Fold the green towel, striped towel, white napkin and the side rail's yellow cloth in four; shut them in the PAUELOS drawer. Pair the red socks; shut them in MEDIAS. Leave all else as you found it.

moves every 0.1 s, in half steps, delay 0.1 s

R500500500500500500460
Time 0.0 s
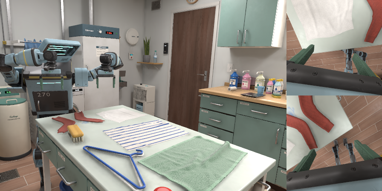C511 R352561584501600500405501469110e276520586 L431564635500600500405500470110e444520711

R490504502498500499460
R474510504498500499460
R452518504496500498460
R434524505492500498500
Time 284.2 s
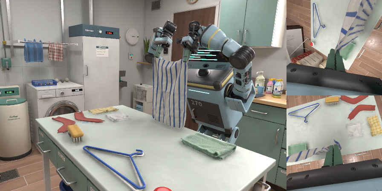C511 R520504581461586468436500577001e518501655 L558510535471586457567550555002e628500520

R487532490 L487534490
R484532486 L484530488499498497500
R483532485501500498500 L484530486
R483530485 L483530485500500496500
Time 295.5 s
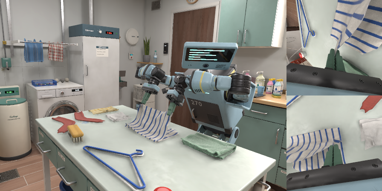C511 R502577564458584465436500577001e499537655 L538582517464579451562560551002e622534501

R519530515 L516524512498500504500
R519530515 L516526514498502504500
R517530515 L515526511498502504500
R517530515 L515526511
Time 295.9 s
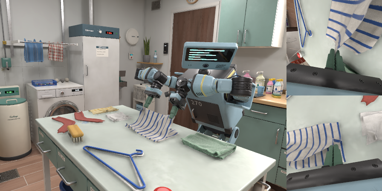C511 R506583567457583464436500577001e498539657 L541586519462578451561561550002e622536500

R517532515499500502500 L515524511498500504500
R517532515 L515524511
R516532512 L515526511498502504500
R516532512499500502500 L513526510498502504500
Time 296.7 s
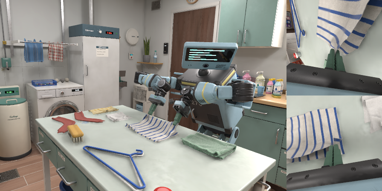C511 R514597574456582463436500577001e497547658 L547598524457575450558565548002e624543498

R515532511 L511524509500502504500e501510498
R513532510 L511522509500502504500e500504500
R509526509499500502500 L507516508500502504500e501508498
R506520507 L505512504
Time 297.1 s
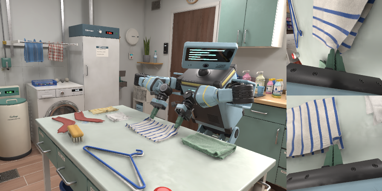C511 R516603576455581463436500577001e497550658 L550602526455574450557567547002e624544497

L502506501499502502500
R502504501
hold
R500500500
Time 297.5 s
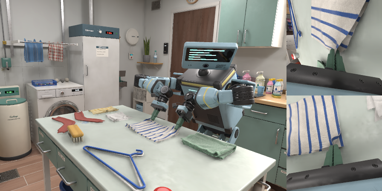C511 R517606577455581463436500577002e496552658 L550604527453573450557568546002e624545497

R500500500500498500521 L500500500500498500520
L498498499
L496496498500500500500
L495496496
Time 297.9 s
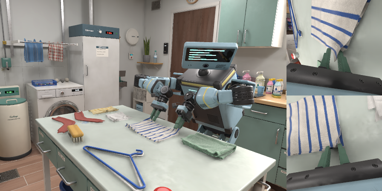C511 R517606577455581462436500577023e496552658 L550604527453573450556568547022e624545497

R500498500 L497496497
R500496500 L500494500
R503494503 L503492503
R505490504e503488499 L505490504
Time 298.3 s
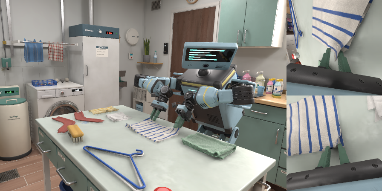C511 R517606577455581462436500577023e496551658 L550603526453573450557568547022e624545497

R506486505e503482499 L506488507
R510480507e503482499 L510480511
R513472510500500500518e501486503 L514474513500500500518
R514458513 L515462516
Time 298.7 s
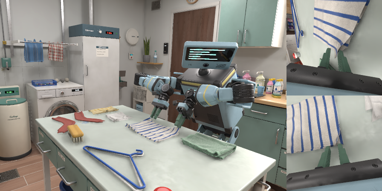C511 R520601579455581462436500577028e497548658 L552598528453573450556568547029e625542497

R514454513 L517458516
R515454511 L515454516
R513454510 L514458513
R508472506 L507474508
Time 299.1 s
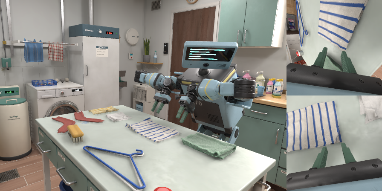C511 R523591581455581462436500577041e497542659 L555589532453573450556568547040e626537498

hold
R500500500
L500500500
B501500500
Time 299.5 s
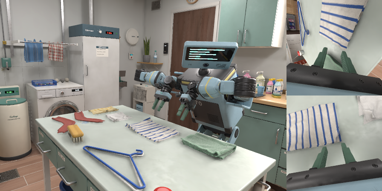C511 R523590581455581462436500577041e497542659 L555588532453573450556568547040e626536498

B510500500
B524500500
B536500500
B538500500
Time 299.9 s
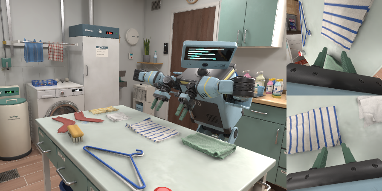C511 R517589576455581462436500577041e491541654 L549587527453573450556568547040e619536493

B529500500
B513500500
hold
hold
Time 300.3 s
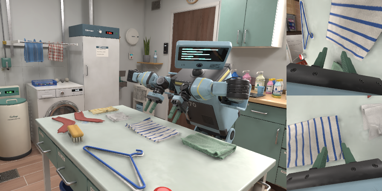C511 R510590571455581462436500577041e484542649 L542588521453573450556568547040e613536488

hold
hold
hold
hold
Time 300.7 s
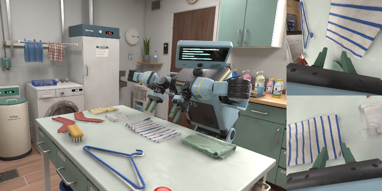C511 R510590571455581462436500577041e485541649 L543588522453573450556568547040e613536488

R500500500500500500510 L502500501500500500510
R493500492502500496500 L504500502504496502500
R484498482505500494500 L506500505508490502500
R476496471509500491500 L509498509514484502500
